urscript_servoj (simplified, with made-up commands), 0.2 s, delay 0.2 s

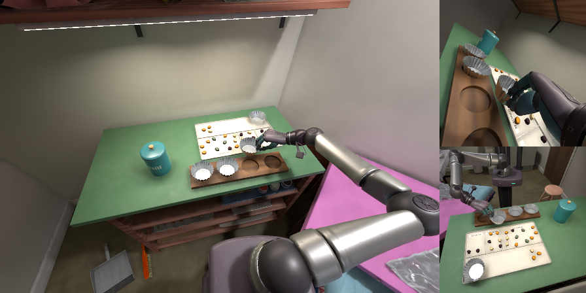R joints 76 80 79 91 -13 53 -85, 545 -69 92, 18 43 -88, 34 82 47, 0, tips 15 38 124, 24 51 125, 6 51 125, -10 42 57, -22 41 52. Torso joints 647. Base. Camera 21 148 691, 67 -3 -74, -5 -100 0
servoj([1.3201, 1.3875, 1.3862, 1.5819, -0.2260, 0.9283, -1.4789])
rq_move(255)
set_thumb([0.015, 0.038, 0.124])
set_index([0.024, 0.051, 0.125])
set_middle([0.006, 0.051, 0.125])
set_ring([-0.010, 0.042, 0.057])
set_little([-0.022, 0.041, 0.052])
set_torso([0.647])
set_base([0.000, 0.000, 0.0000])

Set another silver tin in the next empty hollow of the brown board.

servoj([1.4320, 1.4338, 1.3749, 1.6899, -0.2742, 1.0357, -1.5640])
rq_move(254)
set_thumb([0.016, 0.052, 0.119])
set_index([0.022, 0.045, 0.123])
set_middle([0.006, 0.045, 0.122])
set_ring([-0.011, 0.042, 0.057])
set_little([-0.022, 0.042, 0.051])
